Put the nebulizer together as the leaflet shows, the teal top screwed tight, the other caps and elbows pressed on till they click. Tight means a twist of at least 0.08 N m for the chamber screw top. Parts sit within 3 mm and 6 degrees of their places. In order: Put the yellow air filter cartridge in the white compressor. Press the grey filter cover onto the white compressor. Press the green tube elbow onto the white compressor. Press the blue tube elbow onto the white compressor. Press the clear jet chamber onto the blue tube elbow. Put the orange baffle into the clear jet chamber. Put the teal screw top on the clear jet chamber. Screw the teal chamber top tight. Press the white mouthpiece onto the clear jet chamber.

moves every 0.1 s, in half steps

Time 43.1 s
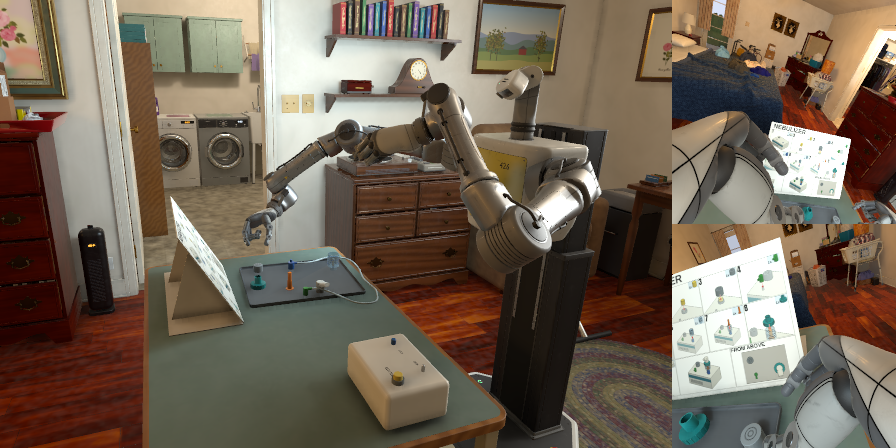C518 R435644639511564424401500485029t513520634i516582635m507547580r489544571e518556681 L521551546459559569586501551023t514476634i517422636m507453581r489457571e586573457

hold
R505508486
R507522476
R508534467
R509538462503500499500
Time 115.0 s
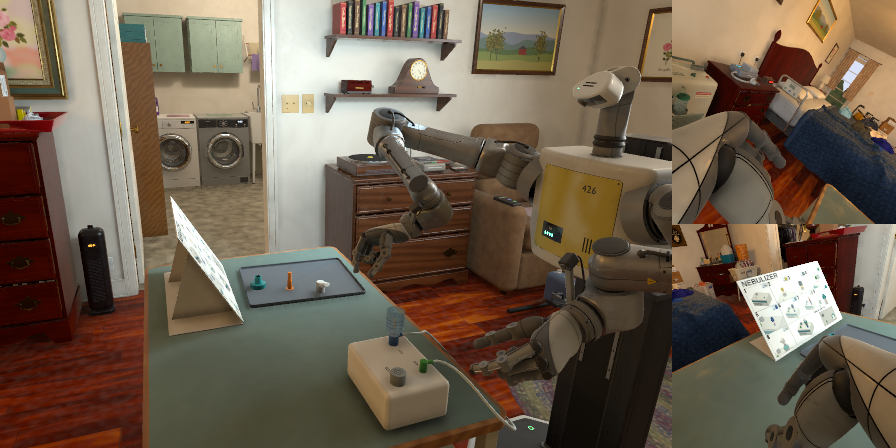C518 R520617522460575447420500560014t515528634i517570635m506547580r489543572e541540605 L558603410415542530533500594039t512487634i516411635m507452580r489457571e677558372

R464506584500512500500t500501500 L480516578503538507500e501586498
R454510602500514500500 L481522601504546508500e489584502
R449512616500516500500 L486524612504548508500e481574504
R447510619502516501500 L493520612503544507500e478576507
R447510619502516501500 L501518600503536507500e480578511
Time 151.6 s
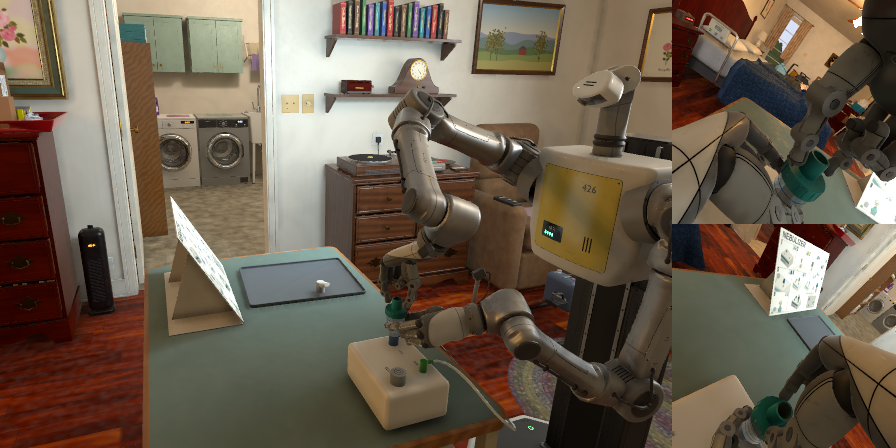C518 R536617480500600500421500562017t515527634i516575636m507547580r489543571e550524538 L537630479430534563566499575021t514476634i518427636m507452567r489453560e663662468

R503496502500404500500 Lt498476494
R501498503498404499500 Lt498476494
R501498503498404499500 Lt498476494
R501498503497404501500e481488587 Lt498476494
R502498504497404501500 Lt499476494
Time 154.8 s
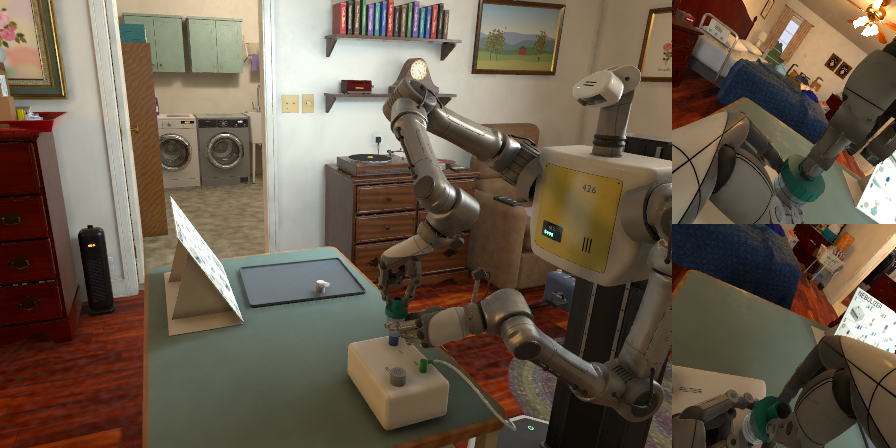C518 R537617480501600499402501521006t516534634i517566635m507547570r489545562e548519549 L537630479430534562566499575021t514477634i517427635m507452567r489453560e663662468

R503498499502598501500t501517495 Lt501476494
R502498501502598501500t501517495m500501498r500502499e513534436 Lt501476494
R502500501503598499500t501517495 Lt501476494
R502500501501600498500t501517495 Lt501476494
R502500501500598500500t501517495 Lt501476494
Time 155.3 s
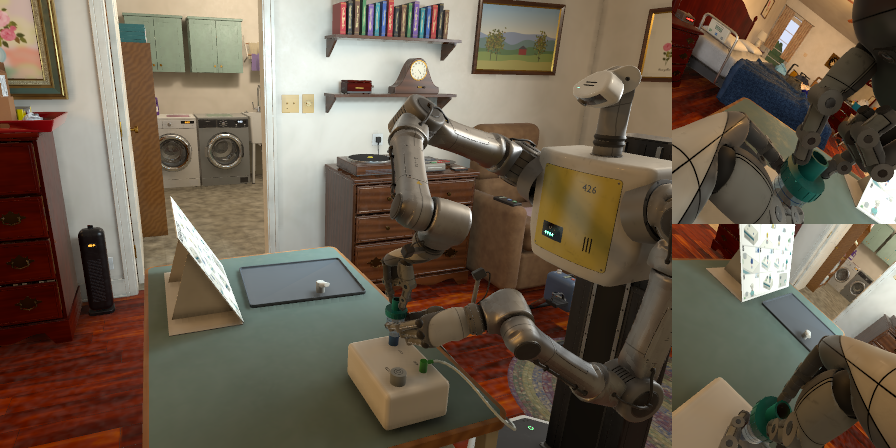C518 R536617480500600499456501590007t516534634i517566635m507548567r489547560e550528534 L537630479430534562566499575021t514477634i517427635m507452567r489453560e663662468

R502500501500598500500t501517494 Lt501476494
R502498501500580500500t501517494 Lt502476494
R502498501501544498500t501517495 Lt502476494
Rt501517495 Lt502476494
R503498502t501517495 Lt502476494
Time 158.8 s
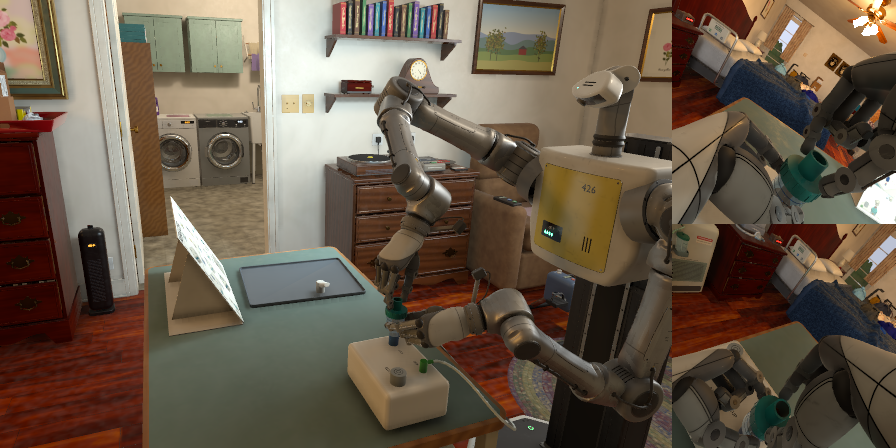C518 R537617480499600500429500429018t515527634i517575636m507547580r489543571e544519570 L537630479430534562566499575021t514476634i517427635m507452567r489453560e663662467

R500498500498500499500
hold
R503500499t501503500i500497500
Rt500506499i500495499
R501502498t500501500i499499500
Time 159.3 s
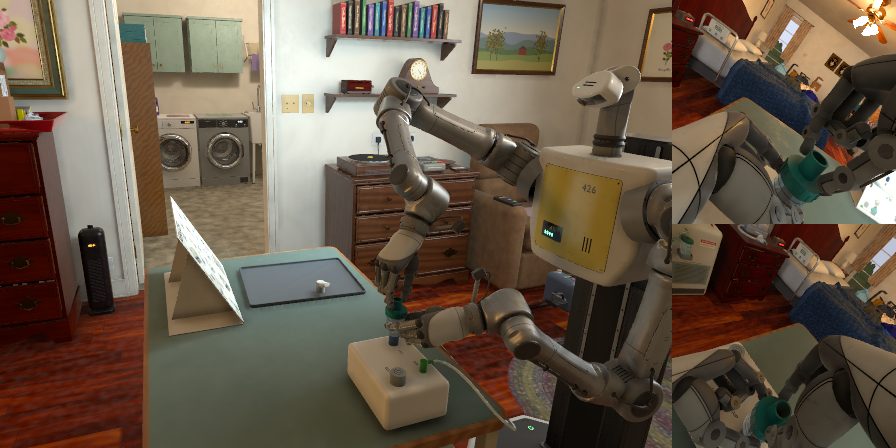C518 R537617480500600500429500429014t515530634i517572635m507547580r489543571e543519571 L537630479430534563566499575021t514476634i517427635m507452567r489453560e663662467

Rt501503500i500498500
Rt501503500i500497500
Ri500495500
Rt501504500i500496500
Rt500499500i500496500
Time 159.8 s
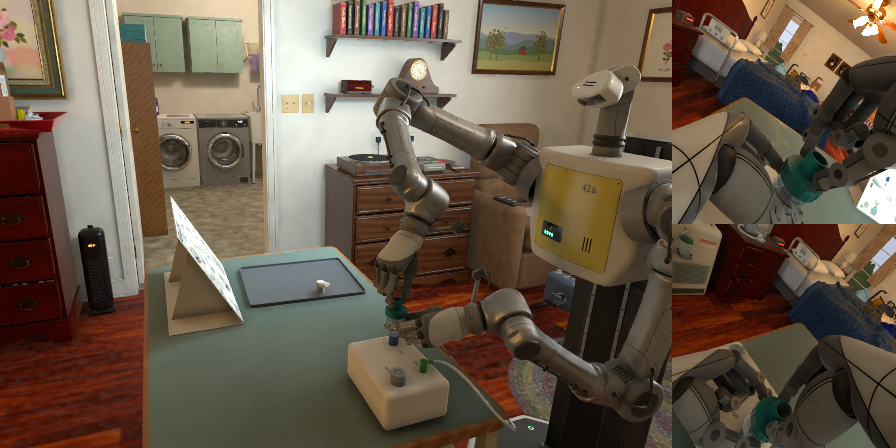C518 R537617480500600500429500429009t516533634i516568636m507547580r489543571e543520571 L537630479430534562566499575021t514476634i517427635m507452567r489453560e663662467

Rt500505499i501495499r500500499
Rt501512496i502489496m500500497r500500497
Rt502518494i503484494
R504498501t501517495m500500496r500500497
R504498501500516500500t501516495m500500497r500500497
R503498499501552498500t501516495m500500497r500500497
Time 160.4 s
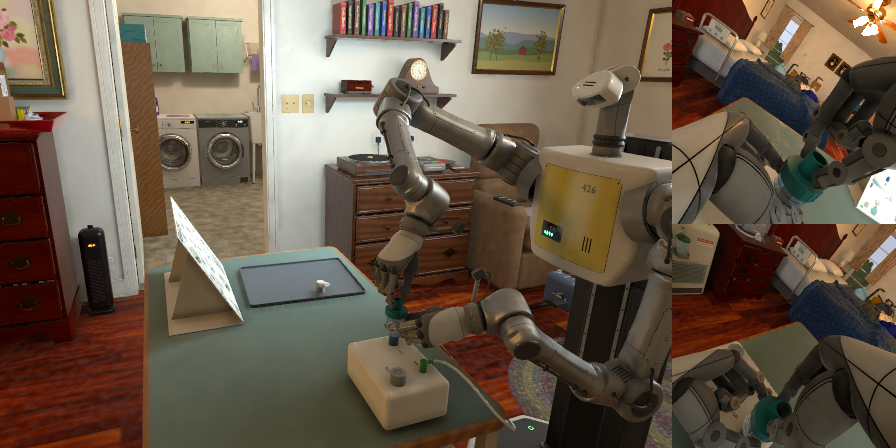C518 R537617480500600500426500432007t516534634i517567635m507548576r489543567e543520570 L537630479430534562566499575021t514476634i517427635m507452567r489453560e663662467

R503498499501580498500t501516495m500500497r500500497e513492429
R504498498502590501500t501516495m500500497r500501497
R504498498502592501500t501516495m500500497r500501497
R503498499502592501500t502516495m500500497r500501497
R503498499502592501500t502516495m500500497
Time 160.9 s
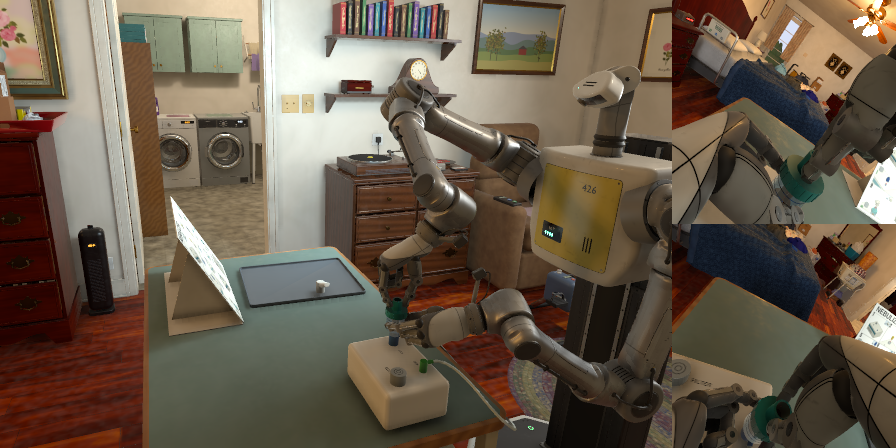C518 R537618480501600499400501504007t516534634i518566635m507548571r489544562e547520551 L537630479430534562566499575021t514476634i517427635m507452567r489453560e663662468

R503498499502592501500t502516495m500500497r500501498
R503498499502592501500t502516495m500501498e514528434
R503498499503592499500t502516495r500502499
R503498499503574499500t502516495m500501499
R502498501502540501500t502516495
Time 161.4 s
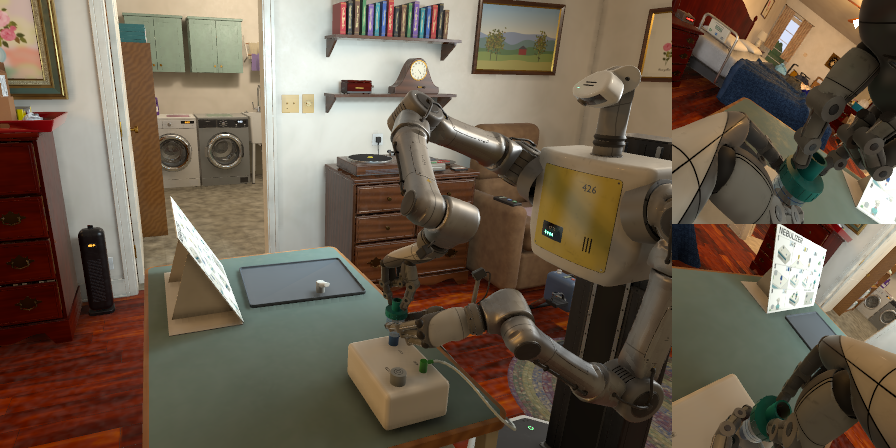C518 R537618480500600500433500574007t516534634i518566635m507549568r489547560e550527536 L537630479430534563566499575021t514476634i517427635m507452567r489453560e663662467

R502498504500512500500t502516495
hold
hold
hold
hold
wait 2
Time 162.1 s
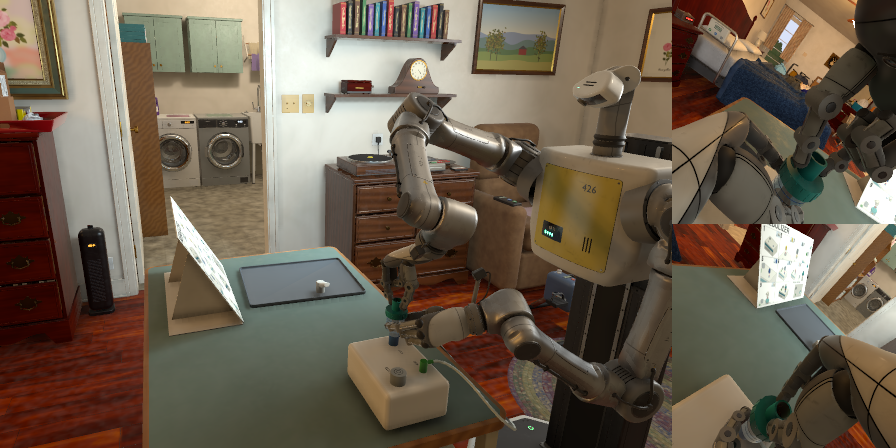C518 R537618480500600500437500577007t516534634i518566635m507549568r489547560e550527535 L537630479430534563566499575021t514476634i517427635m507452567r489453560e663662467

R501498503500524500500
R501498503500544500500 Lt506476494
R502498501500534500500
hold
hold
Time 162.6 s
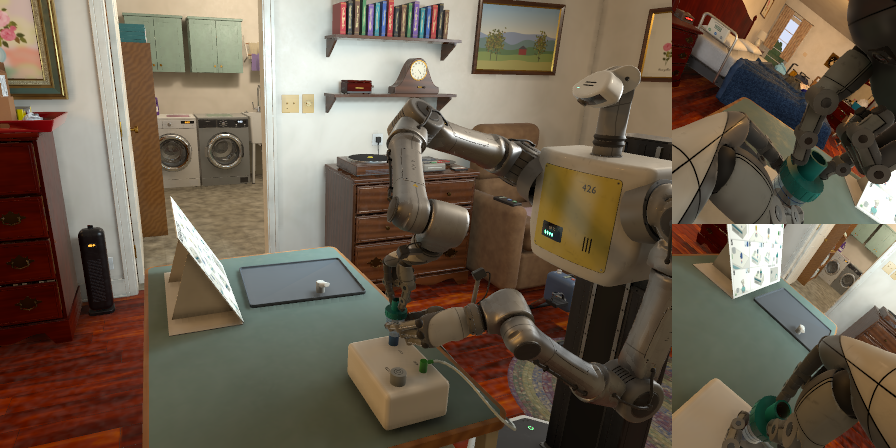C518 R537618480500600500454500589007t516534634i518566635m507549568r489547560e550530533 L537630479430534563566499575021t514476634i517427635m507452567r489453560e663662467

R502498501500524500500
R502498501500544500500
R500498500500534500500
Lt506476494
Lt506476494i502522493
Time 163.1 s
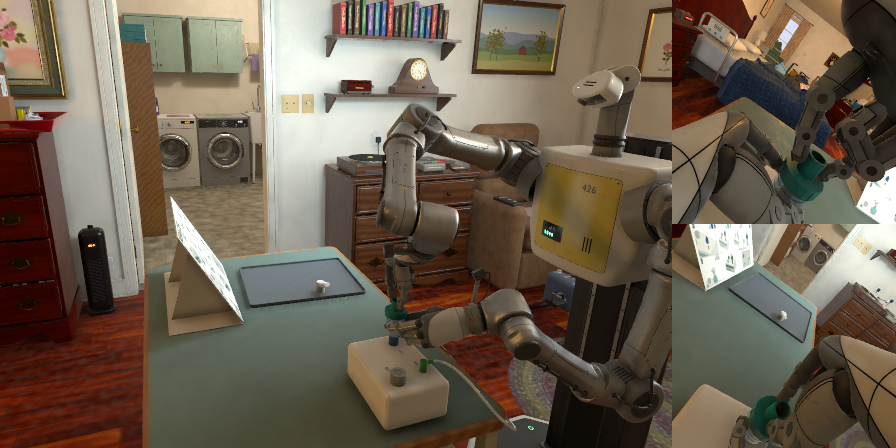C518 R537618480500600500473500596008t516534634i518566635m507549568r489547560e549533532 L537630479430534563567499575020t514475634i517426636m507452567r489453560e663662467

Lt506477494
R502498501500502500500t503513497i501490497 Lt506477494
R501496503t501504499i500496499 Lt506477494
Rt500499500i500501500 Lt506477494
Lt506477494
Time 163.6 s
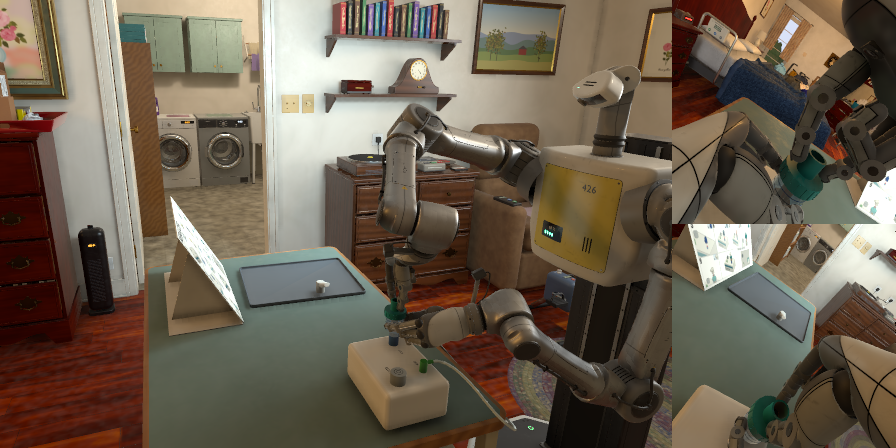C518 R537617480500600500474500597010t515532634i518567635m507549568r489547560e549533532 L537630479430534563566499575020t514475634i516426636m507452567r489453560e663662467

Ri500501500 Lt506477494
Rt500499500i500501500 Lt506477494
Rt499498500i500503500 Lt506477494
R502498501t499493499i500507500m500499504r500499503 Lt506477494
Ri499507500m500498507r500497506
Rt499495500m500498508r500497507
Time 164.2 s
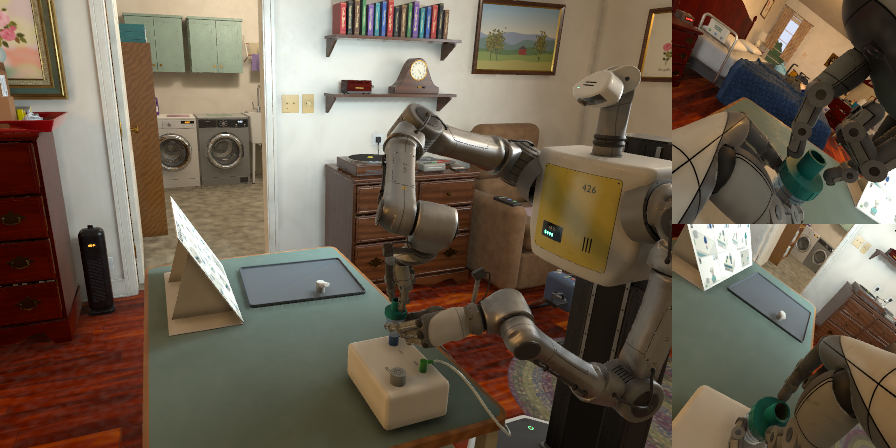C518 R536617480500600500474500597018t515526634i518574635m507548571r489545563e549533532 L537630479430534563566499575020t514475634i516426635m507452567r489453560e663662467

Rm499499507r500498507
Rt500500501i499501501m499500505
Rm500501504r500500503
R502496501r500500502
R502478504
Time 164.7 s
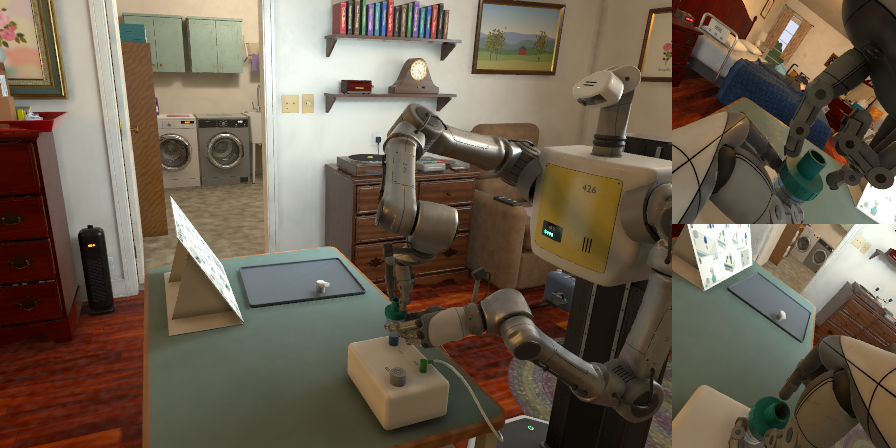C518 R536617480500600500474500597021t514525634i516577636m507547580r489543571e549533532 L537630479430534563566499575020t514475634i516426635m507452567r489453560e663662467

R499458512
R490454539499506504500
R480464571497512508500
R470484599496520512500e477470582
R465502617497526515500e477478589
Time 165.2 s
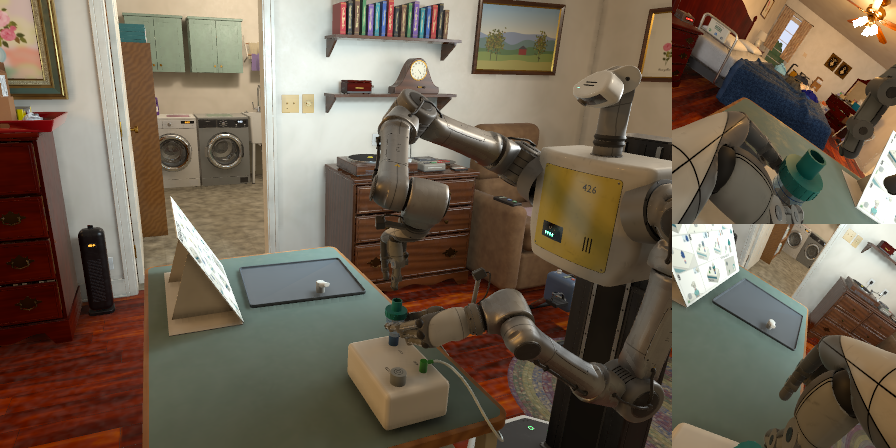C518 R532609493494600498482501598021t514525634i516576636m507547580r489543571e546525545 L537630479430534563566499575020t514475634i516426635m507452567r489453560e663662467

R462518625500530517500t500497500i500503500e476490591
R463528627501534520500e478500587
R463532627502536521500
R464532626502536521500
R463532623504536522500t500499500
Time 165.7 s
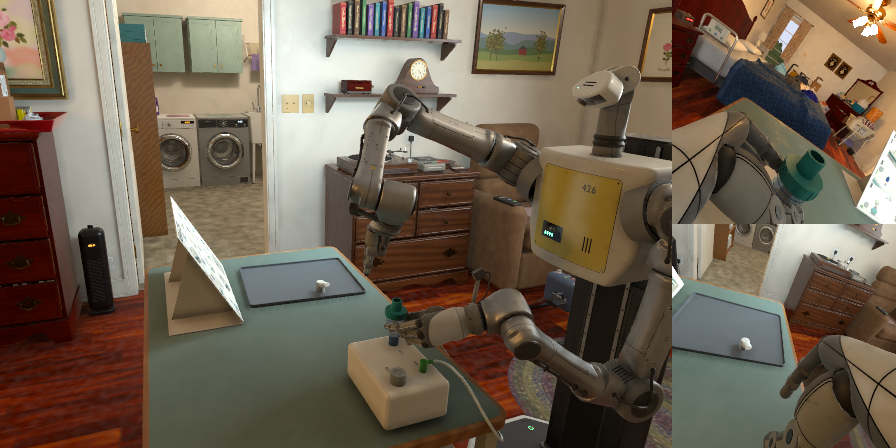C518 R521616526476597502512501599025t514522634i516579636m507547580r489543571e542524569 L537630479430534563566499575020t514475634i516426635m507452567r489453560e663662467

R462534625505536521500
R462532622508534520500e494516561
R462534622508534520500e496518555
R464534616509532518500e496522551
R466536608509528516500e497526547
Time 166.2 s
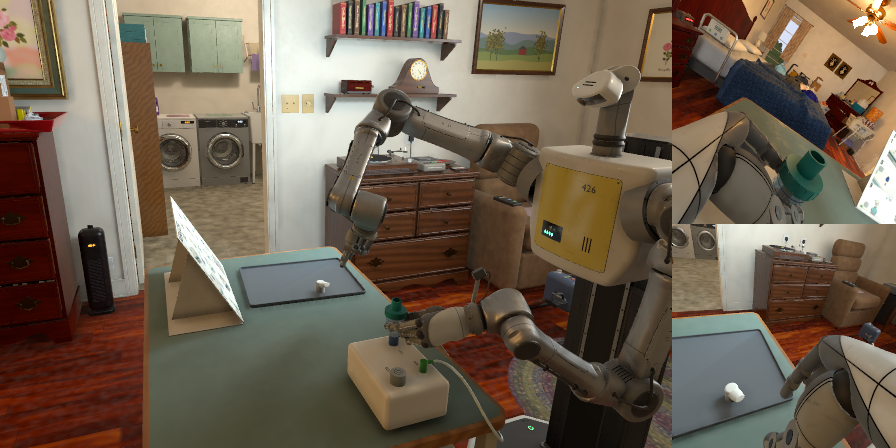C518 R510625559462591517542501591026t514522634i516579636m507547580r489543571e540528587 L537630479430534563566499575020t514475634i516426635m507452567r489453560e663662467

R469536593508522513500
R473536578506518512500
R476534559504512508500e493536527
R482534541e493540527
R488528524e494532515
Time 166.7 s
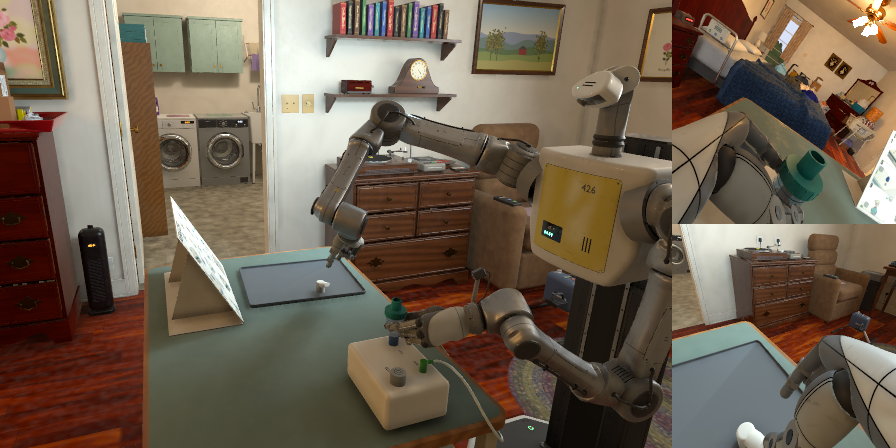C518 R503635579458587527554500584026t514522634i516579636m507547580r489543571e539536596 L537630479430534562566499575020t514475634i516426635m507452567r489453560e663662467

R493520510e494522501
R497508501e495516497
Re498506496
hold
R504498498
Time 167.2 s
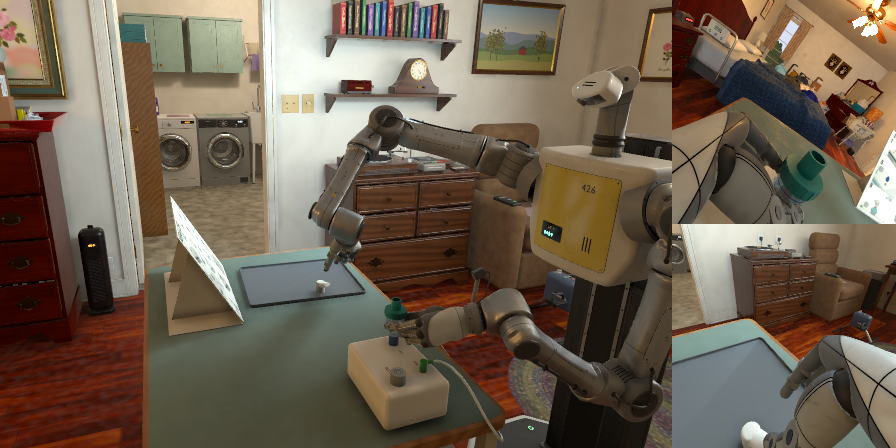C518 R501638580458587527554500584026t514522634i516579636m507547580r489543571e539539597 L537630479430534562566499575020t514475634i516426635m507452567r489453560e663662467

R503500499
R498512503
R493524507
R487538508
R483546510
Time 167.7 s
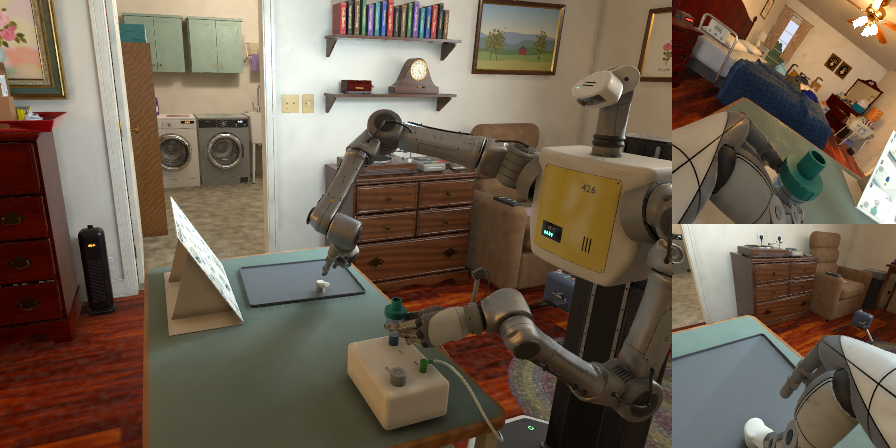C518 R499643582458587527554500584026t514522634i516579636m507547580r489543571e538543596 L537630479430534562566499575020t514475634i516426635m507452567r489453560e663662467

R482548512502498501500
R482544512t501503500i500496500
R485538511t501506500i500493500
R488530511t501506500i500493500
R491522506t501505500i500492500
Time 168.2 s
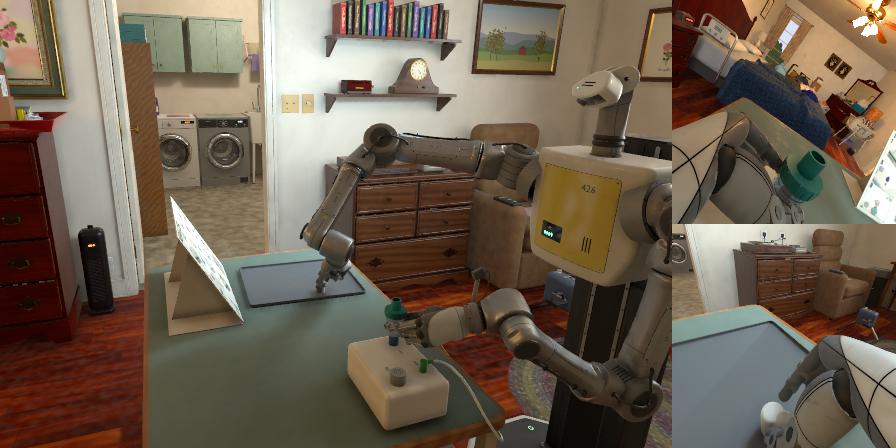C518 R494655585458586527553500585018t515526634i517574636m507547580r489543571e536552594 L537630479430534562566499575020t514475634i516426635m507452567r489453560e663662467

R493514503t501505500i500493500
R499506502t501505500i501492499
R502500501t500501500i500496499
Rt501510497i502488496m500500499r500500499 Lt503477494
Rt502522493i503479492m500500496r500500497
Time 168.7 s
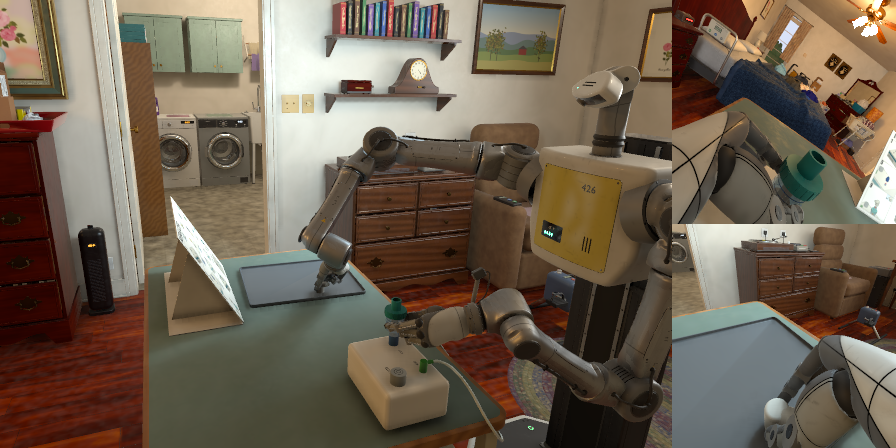C518 R493657586457586527553500585013t515529635i517567636m507548580r489543571e536554594 L537630479430534562566499575020t514475634i516426635m507452567r489453560e663662467

Rt503530489i505472488
Rt503529490m500500497r500500497
Rt503529490m500500497r500500497
Rt503528490i505472488m500500497r500500497
Rt503529490m500500497r500500497
